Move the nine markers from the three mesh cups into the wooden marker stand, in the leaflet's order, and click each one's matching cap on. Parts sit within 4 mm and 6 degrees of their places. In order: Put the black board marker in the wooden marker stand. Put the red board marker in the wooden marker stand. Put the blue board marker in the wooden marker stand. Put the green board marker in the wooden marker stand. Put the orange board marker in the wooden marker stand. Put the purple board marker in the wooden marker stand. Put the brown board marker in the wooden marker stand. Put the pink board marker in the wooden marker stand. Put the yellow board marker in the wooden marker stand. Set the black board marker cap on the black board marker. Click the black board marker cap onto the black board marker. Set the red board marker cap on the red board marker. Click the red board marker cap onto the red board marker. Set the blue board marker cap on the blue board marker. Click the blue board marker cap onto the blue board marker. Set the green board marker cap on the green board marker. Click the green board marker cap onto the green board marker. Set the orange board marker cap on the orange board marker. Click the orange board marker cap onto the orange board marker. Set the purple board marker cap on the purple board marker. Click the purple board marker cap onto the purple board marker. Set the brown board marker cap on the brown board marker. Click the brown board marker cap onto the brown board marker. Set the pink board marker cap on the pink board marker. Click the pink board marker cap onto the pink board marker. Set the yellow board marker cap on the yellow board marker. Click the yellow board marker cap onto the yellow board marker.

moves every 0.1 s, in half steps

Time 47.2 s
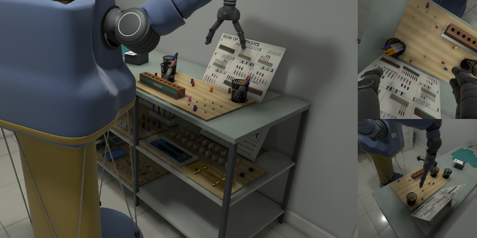C526 R561598674500600500408500540152t500408677i515590678m485590678e577483568

R497496498t500501500i500498500m500498500
Rt500494497
Rt500510504i500484505m500480506
R497498500t500524509i500483505m500480506
Ri500484504m500480505
Rt500525506i500490501m500480503
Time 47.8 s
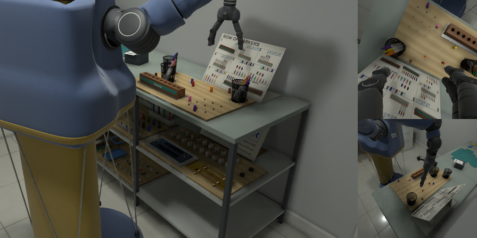C526 R561598674500600500408500540123t500426684i515573683m485570684e577484568

Rt500517503i500493500m500480502
Rt500513502i500493500m500480501
Rt500511501i500493500m500480500
Rt500509500i500493500m500481499
Rt500507499i500494499m500484498
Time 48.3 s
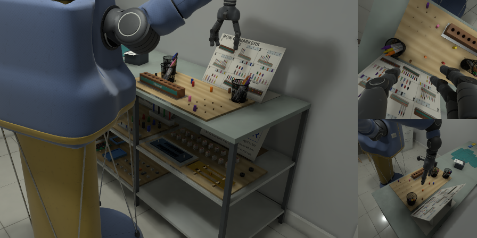C526 R561598674500600500408500540081t500448687i515562683m485540685e577484568

Rt500508499i500494499m500489498
Rt500509498i500495498m500492497
Rt500510498i500494499m500494498
Rt500509497i500494498m500494497
R496496499t500509497i500494498m500495497
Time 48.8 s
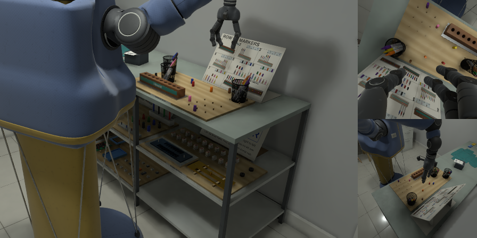C526 R561598674500600500408500540055t500462684i515553681m485526682e577484568

R494494498t500509496i500494498m500495497
Rt500510496i500494498m500496498
Rt500509495
Rt500507496m500499499
hold
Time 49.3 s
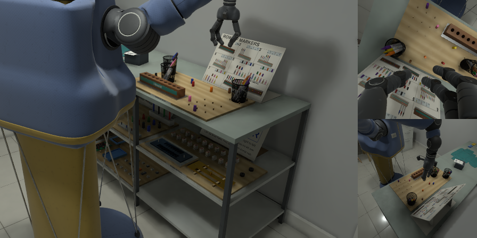C526 R560598673500600500408500540034t500476678i515545678m485521679e577483568

Rt500502499 B500501501
B498506508
R496496499 B494515520
B489526535
B484536548
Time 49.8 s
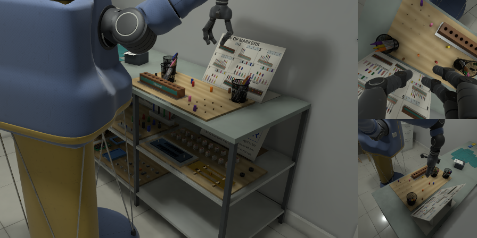C526 R552598680499600501407499536032t500478677i515545678m485520678e569483578

B481544559
B478550568
B476554573
B476555574
B477553572
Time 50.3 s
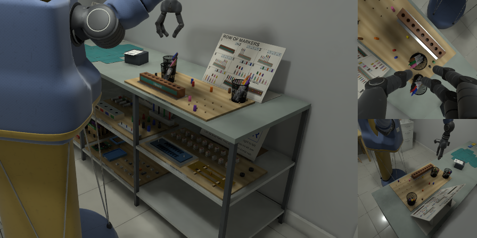C526 R491598710500600500401500513032t500478677i515545678m485521678e531483616

B478549566
B481543558
B486535547
B490524533
B495513517
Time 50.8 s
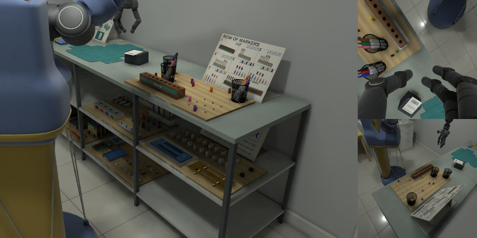C526 R431598724500600500400500491032t500478677i515545678m485521678e497483639

hold
hold
hold
hold
hold
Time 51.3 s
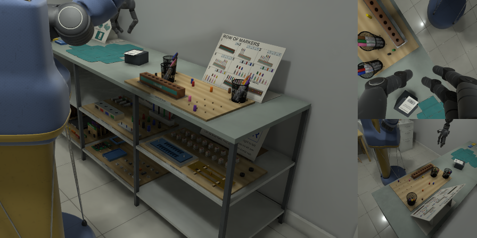C526 R429598724499600500400500490032t500478677i515545678m485521678e494483640

hold
hold
R503498500
R520502503500498503500
R542506507499496504500
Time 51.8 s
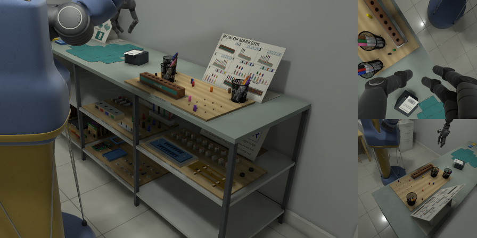C526 R431598725499600500401499490032t500478677i515545678m485521678e496484639

R569512513499492507500
R585518518500488510500
R597522522500486513500
R601522523500484513500e549552480
R601522523501484516500e543550483
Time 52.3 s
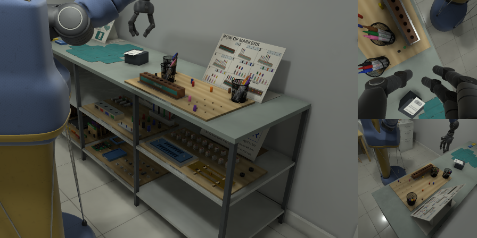C526 R453604731488599498403488479032t500478677i515545678m485521678e507494633

R601524523501482516500e535544487
R601524523502482517500
R601524523502482517500
R601524523505482516500
R600526522505482516500
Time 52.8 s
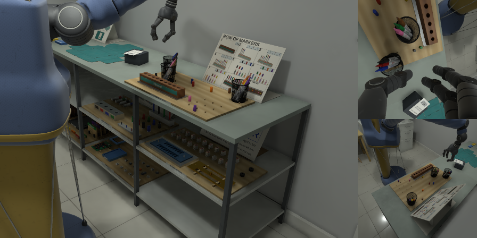C526 R481611738472596496411473462032t500478677i515545678m485521678e514503631

R600530522503484515500
R597534522505486514500
R585536521504488511500
R569536515504490508500
R540534511
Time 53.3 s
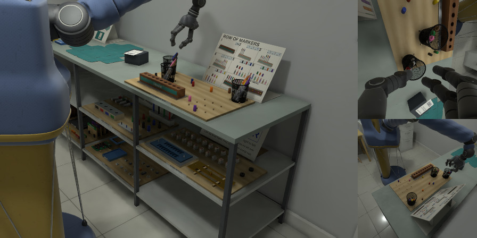C526 R505621744460591494422462451032t500478677i515545678m485521678e511509641

R516528502502498501500
R502514497
R498502496503500500500
R497498498
hold
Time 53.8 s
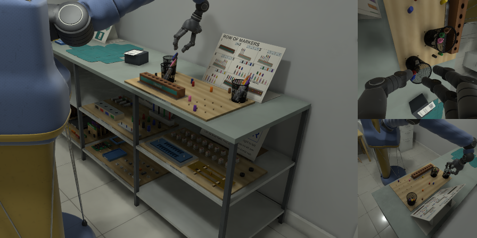C526 R507625745459591494423462449032t500478677i515545678m485521678e512511642

hold
hold
R496496499
hold
hold
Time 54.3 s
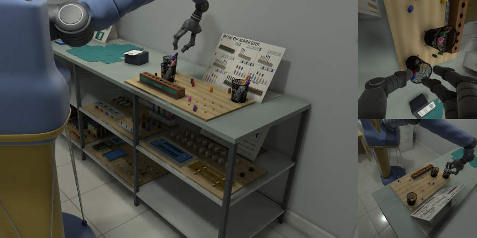C526 R507625745459591495422462449032t500478677i515545678m485521678e512511642

R497496498
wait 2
R492510494500502500500
R486524492500506500500
R486526492
R486520495
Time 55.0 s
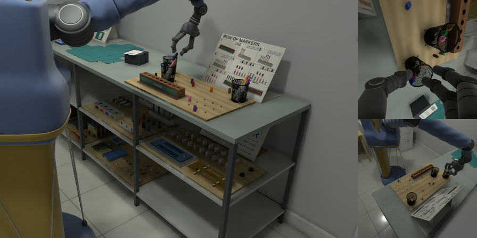C526 R505630745459591495421462451032t500478677i515545678m485521678e514514640

R488518496
R490514497e504522508
R492506497e502516507
Re501514508
hold
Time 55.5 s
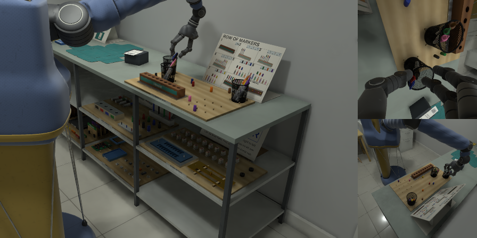C526 R503633744459591496421462451032t500478677i515545678m485521678e516517640

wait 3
Rt500503501m500497501
hold
Rt500504500
Rt500505499m500496499
Rt500505499m500495499
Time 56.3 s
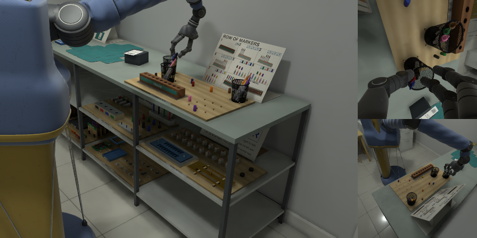C526 R503633744459591496421462451026t500482677i515545678m485518679e516517640

Rt500505499
Rt500505499m500496499
Rt500505499m500496499
Rm500496499
Rm500496499
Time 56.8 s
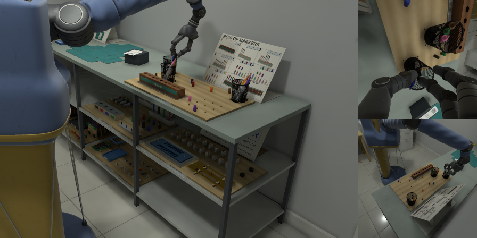C526 R503633744459591496421462451016t500489676i515545678m485512677e516517640

Rm500496499
Rt500502500m500496499
Rm500496499
Rm500495498
R500494497t500502500
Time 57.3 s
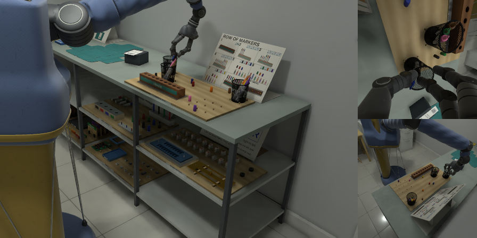C526 R503633744459591496421462451015t500490676i515545678m485510677e516517640

R500482497500502497500m500494498
R500466497501502493500
R497446498501500488500
R492430497501498483500
R488412499501500476500
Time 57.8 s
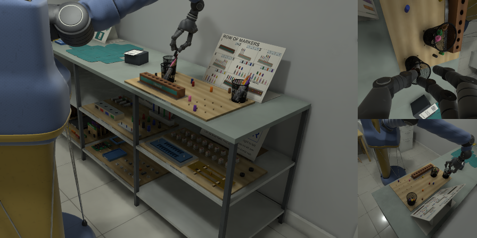C526 R504626744464593496419467452015t500489677i515545678m485508677e514510638

R484400498502500471500
R482394497503500467500
R480394497501500466500
R478402496500500470500
R475416493500498474500
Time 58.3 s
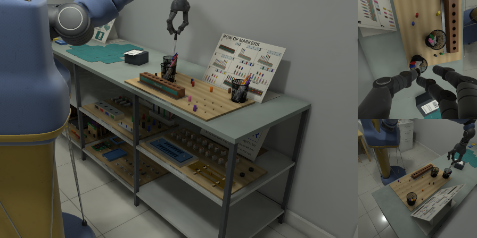C526 R500598744493600500413494451015t500489677i515545678m485508677e504489633

R472440481499496484500
R462464468501492493500
R454488452498490499500
R447504444500486500500e503484467
R448512450499486502500e502484471
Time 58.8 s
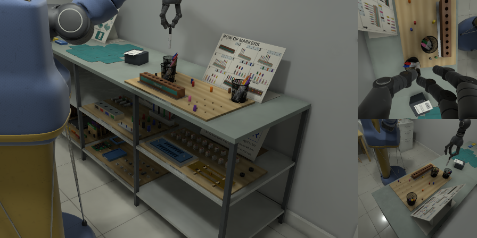C526 R490591735501600501417501445015t500489677i515545678m485508677e502481625

R459510461499490502500
R478504480499494502500
R492502491
hold
hold
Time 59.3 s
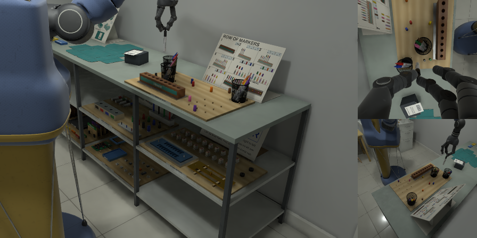C526 R485593730500600500420500440015t500489677i515545678m485508677e502480622

hold
hold
R484502485500498500500
R470508470500494500500
R456516456498488499500
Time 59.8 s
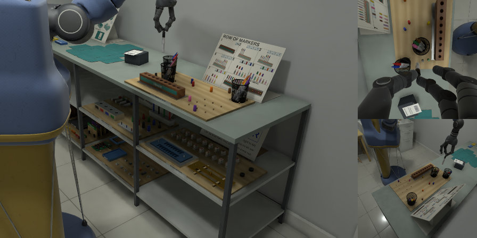C526 R482594727500600500421500439015t500489677i515545678m485508677e504480621

R446520446498484499500
R438526439498480499500
R435532437498478499500
R437540438498476499500
R443546440497478500500
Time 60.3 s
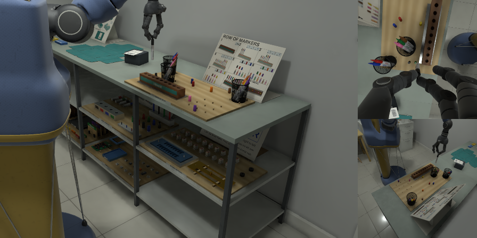C526 R467603711503600499433501425015t500489677i515545678m485508677e507481616

R456550453497482500500
R469550468497488500500
R484542485499492502500
R494530495
R498514496
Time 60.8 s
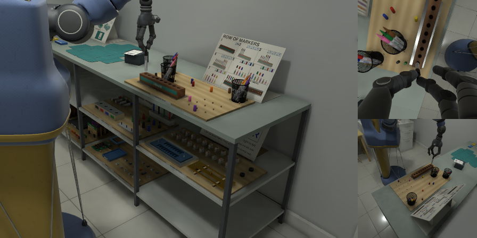C526 R461614704503600498442500419015t500489677i515545678m485508677e509485618

hold
hold
hold
R496500499
R496504499
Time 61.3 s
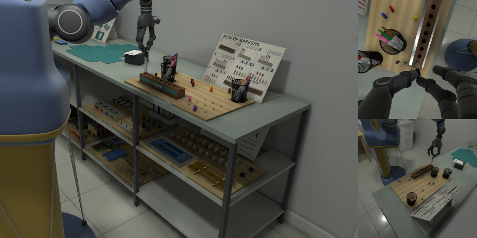C526 R460616704502600498442500419015t500489677i515545678m485508677e509486618

R496506499
R497506498
R498506499
R500508497
R498510496
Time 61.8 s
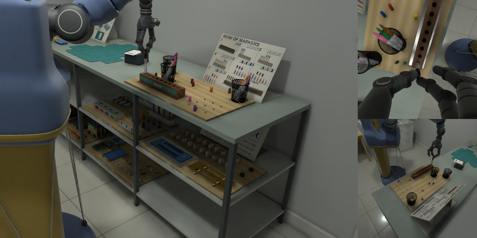C526 R460619704502600498442500419015t500489677i515545678m485508677e509487620

R497510498
R497506498
hold
hold
R498496499
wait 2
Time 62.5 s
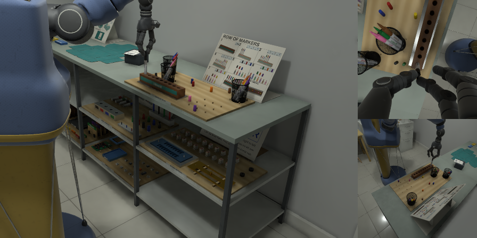C526 R460621704502600498442500419015t500489677i515545678m485508677e510488620

R497506498
R497516498
R498524499
R498524499
R498522496
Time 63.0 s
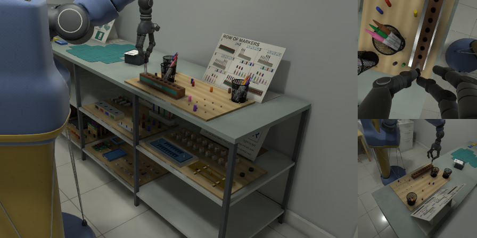C526 R460625705502600498442500419015t500489677i515545678m485508677e510490623

R498516496
R498508496
R497500498
hold
hold
